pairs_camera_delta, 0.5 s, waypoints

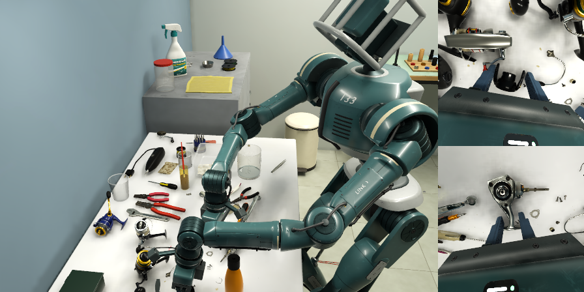R -5 279 1219, 3 87 49, -38 46 -80, 32. L -95 382 1046, -15 86 50, 14 -48 87, 64. Base. Camera 1609, -2 -87 -49

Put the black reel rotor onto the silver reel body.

R: position x=+0 y=+7 z=+4 rotation rx=+0.0 ry=-0.5 rz=+0.1 | L: position x=+0 y=+0 z=+0 | base forward=+0 left=+0 turn_left=+0.0
